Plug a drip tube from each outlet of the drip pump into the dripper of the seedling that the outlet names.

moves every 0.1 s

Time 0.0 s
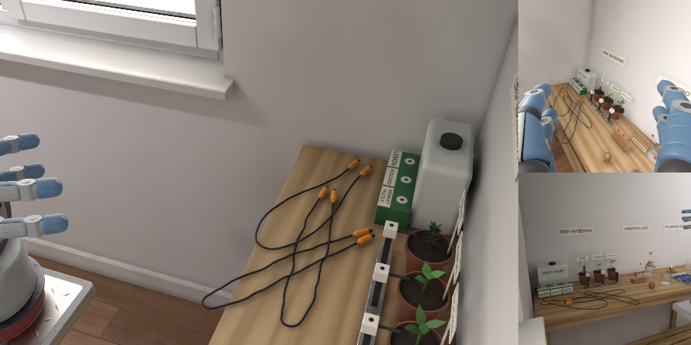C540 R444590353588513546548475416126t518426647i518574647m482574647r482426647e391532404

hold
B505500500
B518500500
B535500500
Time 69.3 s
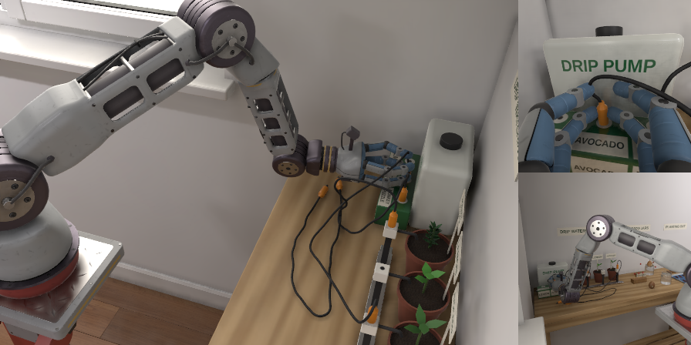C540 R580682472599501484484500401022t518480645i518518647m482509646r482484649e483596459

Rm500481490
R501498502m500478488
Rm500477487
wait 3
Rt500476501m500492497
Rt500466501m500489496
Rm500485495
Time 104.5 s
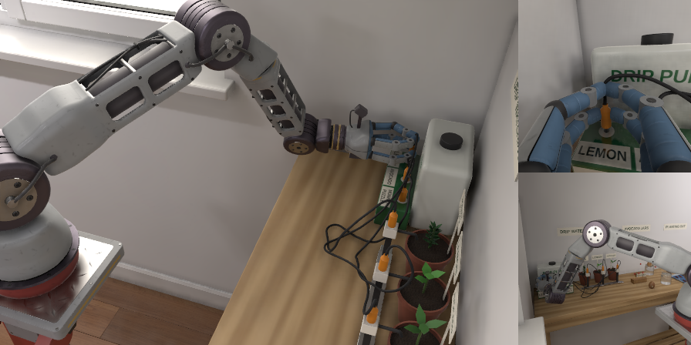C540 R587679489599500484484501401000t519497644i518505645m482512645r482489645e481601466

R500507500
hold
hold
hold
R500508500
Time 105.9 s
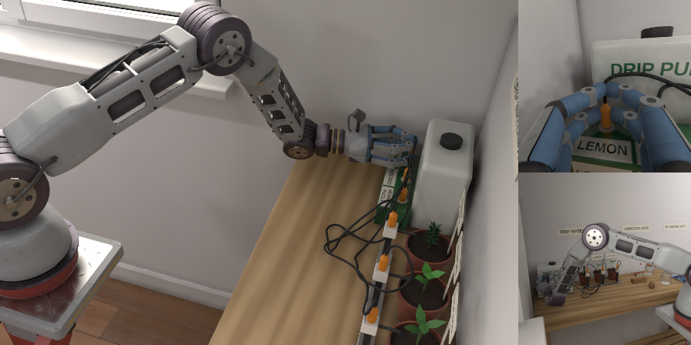C540 R587681489599498484484502401000t519497644i518505645m482512645r482490645e481605467

R499518500
R499516500
hold
hold
R499510500
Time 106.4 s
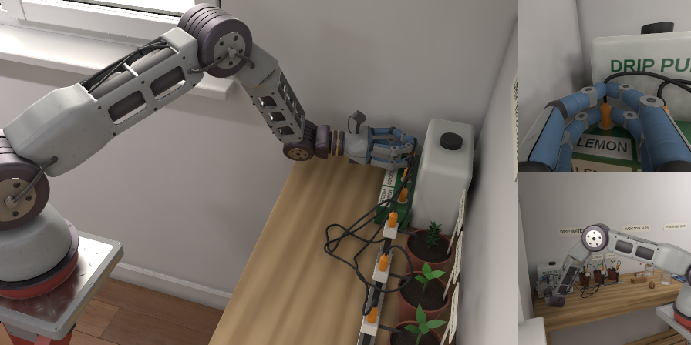C540 R587682489599498484484502401000t519497644i518505645m482513645r482490645e482606467

R500505500
R500502500
R500500500
R500499500
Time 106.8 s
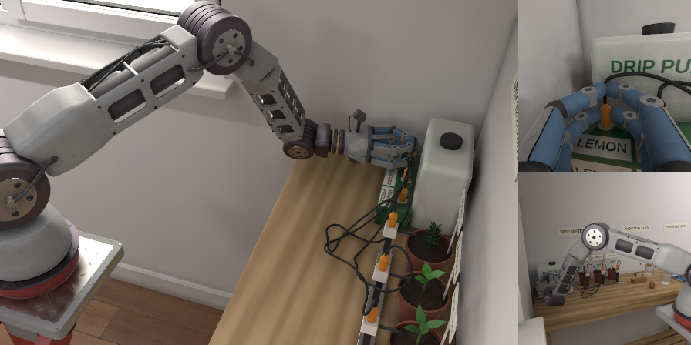C540 R587681489599500484484501401000t519497644i518505645m482512645r482490645e481604467

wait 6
Rt499533474i500452455m500451459r500548458
R500500500t499516489i500470479m500467481r500531481
Rt499494500i500500498m500494498r500504498
Rt499486502i500513501m500505501r500493501
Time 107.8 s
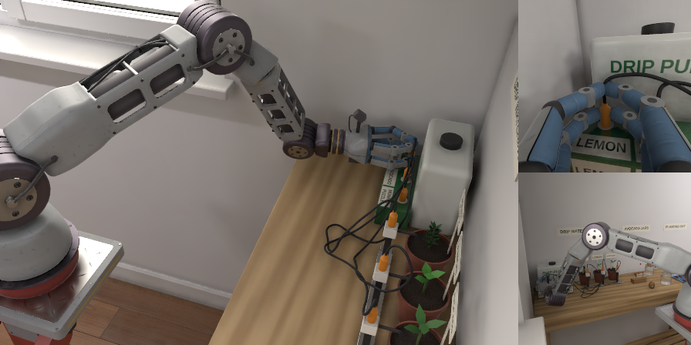C540 R587681489599500484484501401000t519493644i518507645m482513646r482488646e481604467

R501500501t499485503i500515501m500506501r500493501
Rt500488503i500513501m500506501r500493501
Rt500496501i500505501r500496501
Rt500501500i500500501m500501500r500499500
Ri500498500m500499500r500501500
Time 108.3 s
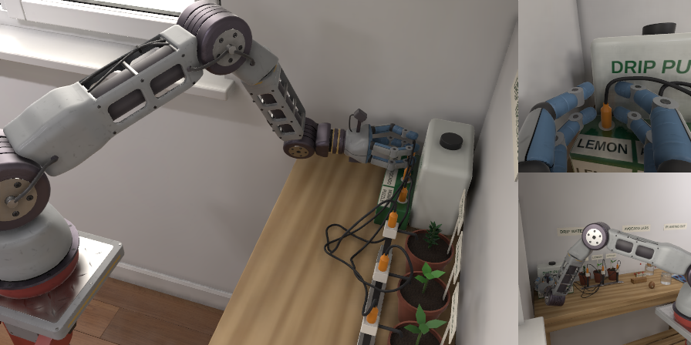C540 R587681489599500484484501401025t518480647i518520647m482519646r482481647e481604467

hold
R500501500
Ri500499500
hold
hold
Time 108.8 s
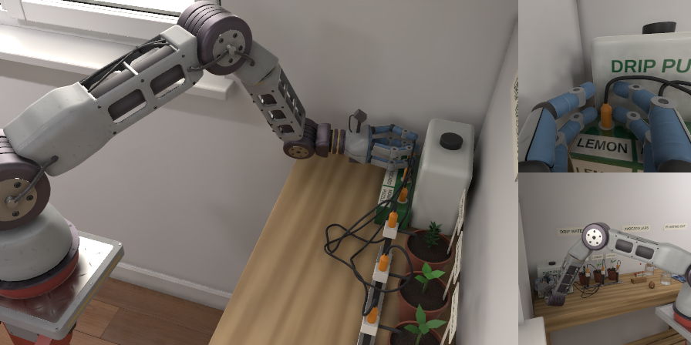C540 R587682489599500484484501401021t518482647i518518647m482518646r482482646e481604467

R494500501t500496500i500504500m500504500r500496500
R486499502t500493500i500507500m500507500r500493500
R474496504t500491500i500509500m500509500r500491500
R466493506501500502500i500507500
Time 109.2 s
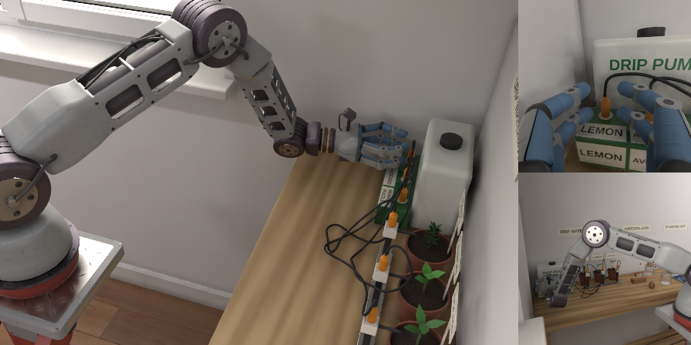C540 R581681489599500484484501401033t518475647i518524647m482524646r482476646e479601468

R463488508502500508500m500504500r500496500
R464483507503500514500
R467478506503500519500
R470476505503500521500
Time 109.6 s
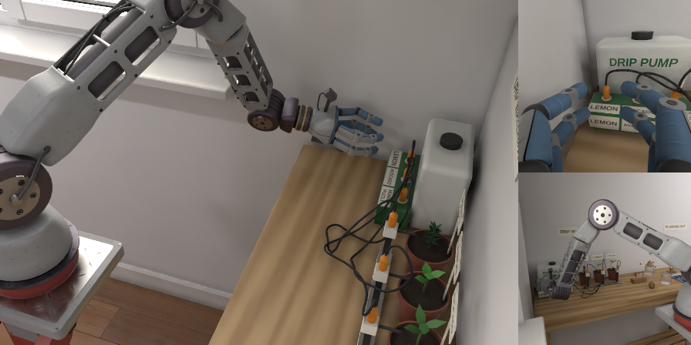C540 R566675492597518485484502401040t518472647i518528647m482528647r482472646e468583469

R475474504503500519500
R480475504503500516500
R487481503502500511500
R492487502501500506500
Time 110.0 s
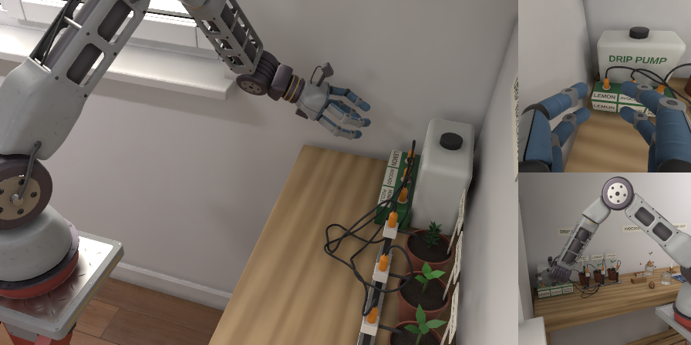C540 R557666494591540486484502401040t518472647i518528647m482528647r482472646e458566462

R497494500
R499497500500501501500
hold
hold
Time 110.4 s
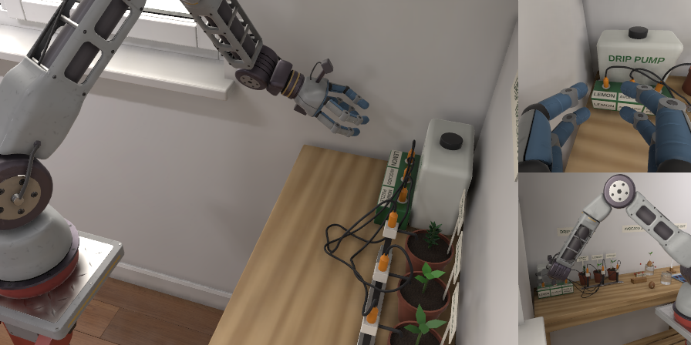C540 R556664494590542486484501401040t518472647i518528647m482528647r482472646e456564462

hold
hold
hold
hold
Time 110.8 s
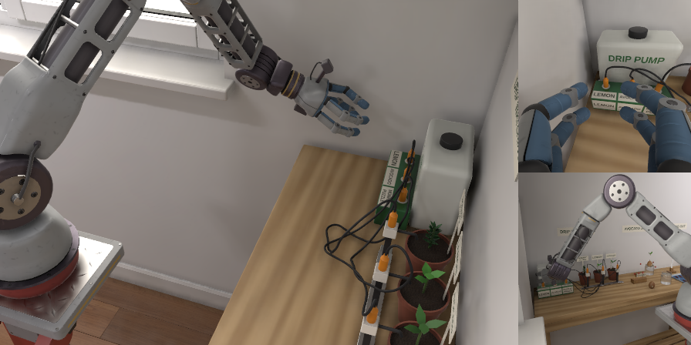C540 R556664494590542486483501401040t518472647i518528647m482528647r482472646e456565462

hold
hold
hold
hold
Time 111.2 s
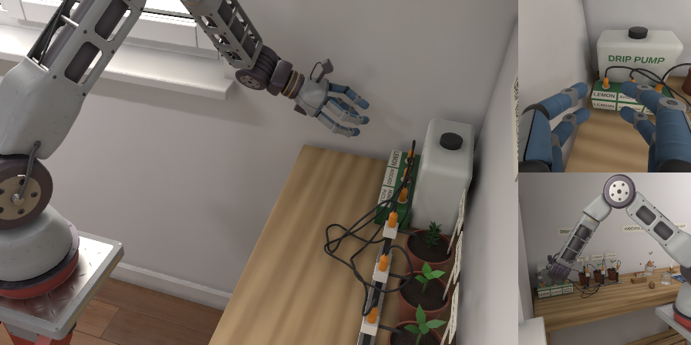C540 R556664494590542486483501401040t518472647i518528647m482528647r482472646e456565462

done
